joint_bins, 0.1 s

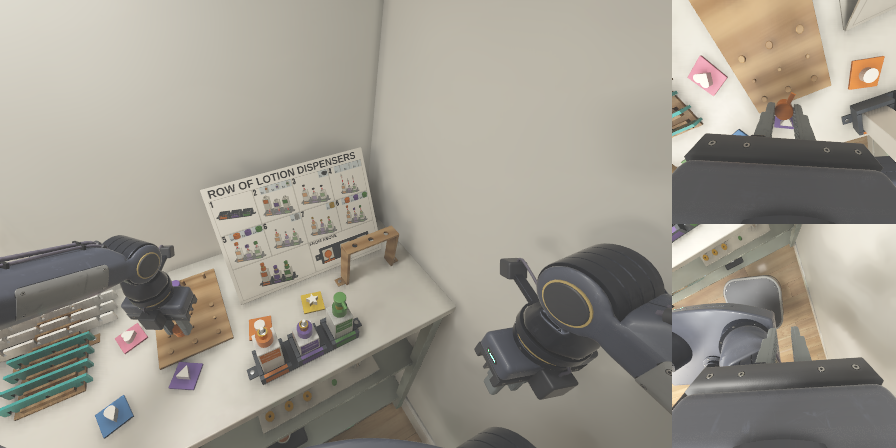R joints -14 -37 -3 132 -21 89 14, 169 -270 240, 0 0 -100, 0 -100 0, 20. L joints 30 27 34 110 -43 56 17, 423 255 89, 0 0 -100, -20 -98 0, 25. Torso joints 529. Base. Camera 52 -14 697, 71 -13 -69, -17 -98 0

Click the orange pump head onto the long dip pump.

128 128 128 128 128 128 128 46 126 126 134 130 128 132 109 33 128 128 128 128
